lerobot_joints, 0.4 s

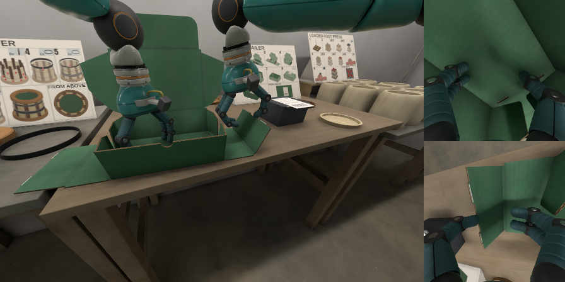R joints 84 51 -63 94 71 -103 -29, 514 -209 839, 0 -26 -97, 4 97 -26, 48, tips 0 -33 131, 12 32 131, -12 33 131. L joints 120 33 -118 83 113 -53 17, 522 46 799, 1 -1 -100, -70 71 -1, 86, tips 0 52 145, 12 -51 146, -12 -51 146. Torso joints 434. Base. Head -15 31. Camera 188 -24 993, 83 -22 -51, -26 -97 0
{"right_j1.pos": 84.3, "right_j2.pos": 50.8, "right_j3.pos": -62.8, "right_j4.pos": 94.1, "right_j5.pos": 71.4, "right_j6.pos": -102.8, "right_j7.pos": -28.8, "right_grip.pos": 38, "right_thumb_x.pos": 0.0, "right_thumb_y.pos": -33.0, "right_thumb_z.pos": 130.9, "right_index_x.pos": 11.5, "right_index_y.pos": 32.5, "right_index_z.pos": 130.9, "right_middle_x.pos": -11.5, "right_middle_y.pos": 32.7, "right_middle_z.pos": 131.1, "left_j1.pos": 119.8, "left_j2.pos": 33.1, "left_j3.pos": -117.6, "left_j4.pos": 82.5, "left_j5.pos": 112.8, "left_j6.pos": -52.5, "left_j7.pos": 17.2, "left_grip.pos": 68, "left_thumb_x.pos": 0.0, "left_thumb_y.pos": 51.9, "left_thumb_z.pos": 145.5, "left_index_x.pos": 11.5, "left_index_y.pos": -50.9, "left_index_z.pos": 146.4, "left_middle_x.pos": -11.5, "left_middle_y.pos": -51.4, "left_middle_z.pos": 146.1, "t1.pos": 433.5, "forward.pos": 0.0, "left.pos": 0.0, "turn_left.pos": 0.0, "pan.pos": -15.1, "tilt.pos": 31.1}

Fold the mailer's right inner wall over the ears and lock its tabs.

{"right_j1.pos": 81.9, "right_j2.pos": 55.5, "right_j3.pos": -61.2, "right_j4.pos": 95.7, "right_j5.pos": 74.1, "right_j6.pos": -97.4, "right_j7.pos": -32.3, "right_grip.pos": 36, "right_thumb_x.pos": 0.0, "right_thumb_y.pos": -31.4, "right_thumb_z.pos": 129.9, "right_index_x.pos": 11.5, "right_index_y.pos": 32.2, "right_index_z.pos": 131.4, "right_middle_x.pos": -11.5, "right_middle_y.pos": 31.7, "right_middle_z.pos": 131.1, "left_j1.pos": 119.1, "left_j2.pos": 32.6, "left_j3.pos": -118.1, "left_j4.pos": 82.3, "left_j5.pos": 112.3, "left_j6.pos": -51.9, "left_j7.pos": 17.4, "left_grip.pos": 56, "left_thumb_x.pos": 0.0, "left_thumb_y.pos": 48.8, "left_thumb_z.pos": 145.8, "left_index_x.pos": 11.5, "left_index_y.pos": -49.9, "left_index_z.pos": 146.6, "left_middle_x.pos": -11.5, "left_middle_y.pos": -50.8, "left_middle_z.pos": 145.9, "t1.pos": 432.8, "forward.pos": 0.0, "left.pos": -0.1, "turn_left.pos": 0.0, "pan.pos": -14.9, "tilt.pos": 31.0}
